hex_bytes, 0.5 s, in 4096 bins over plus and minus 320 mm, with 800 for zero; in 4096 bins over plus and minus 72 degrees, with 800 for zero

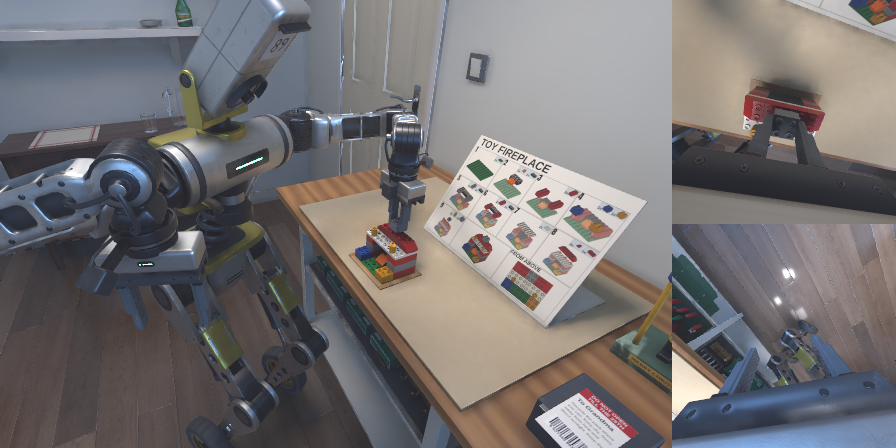R -218 365 357, 0 100 0, -100 0 -9, 73. L 152 457 755, 0 100 0, 46 0 -89, 31. Base. Camera 588, 0 52 85, 100 -1 0

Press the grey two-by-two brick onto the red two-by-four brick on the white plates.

80080080080080080056F8007F5839800800800D70800800800
